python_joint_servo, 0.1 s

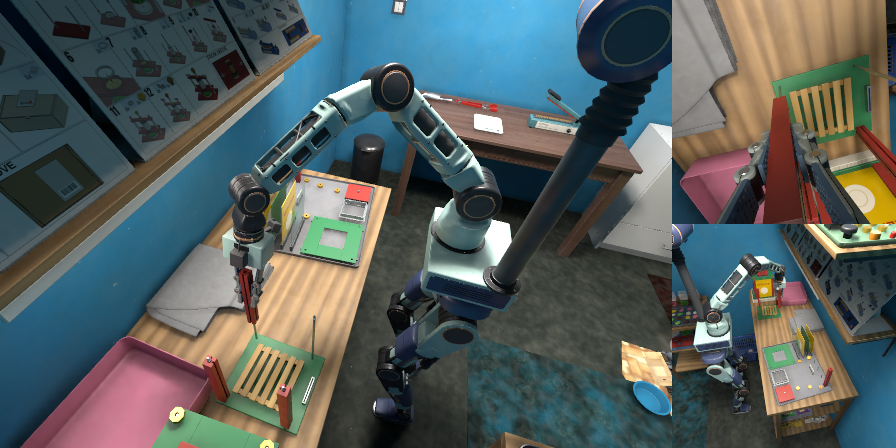R joints -8 44 36 88 -21 49 -40, 503 348 220, 2 19 -98, -100 5 -1, 21. Torso joints 422. Base. Camera 210 768 928, 16 -71 -68, -96 -28 7
arm.servo_j([-0.144, 0.765, 0.624, 1.534, -0.361, 0.847, -0.698])
arm.gripper.move(0.021)
torso.move(0.422)
base.move(0.000, 0.000, 0.000)

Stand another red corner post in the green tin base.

arm.servo_j([-0.168, 0.842, 0.575, 1.566, -0.404, 0.740, -0.680])
arm.gripper.move(0.009)
